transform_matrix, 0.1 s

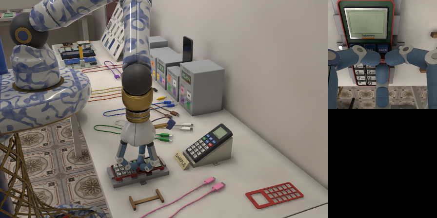R 271 -391 32, -2 -1 -100, -50 -87 2, 8, tips 0 -12 132, 11 6 132, -10 6 132. Base. Camera 59 -1078 567, 34 83 -45, 93 -38 0
matrix: 0.866 -0.500 -0.015 0.271 -0.500 -0.866 -0.012 -0.391 -0.007 0.018 -1.000 0.032; gripper: 0.008; thumb: 0.000 -0.012 0.132; index: 0.011 0.006 0.132; middle: -0.010 0.006 0.132
base: 0.000 0.000 0.000

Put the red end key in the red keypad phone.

matrix: 0.866 -0.499 -0.015 0.271 -0.500 -0.866 -0.012 -0.391 -0.007 0.018 -1.000 0.029; gripper: 0.000; thumb: 0.000 -0.002 0.125; index: -0.003 -0.003 0.120; middle: 0.004 -0.001 0.121
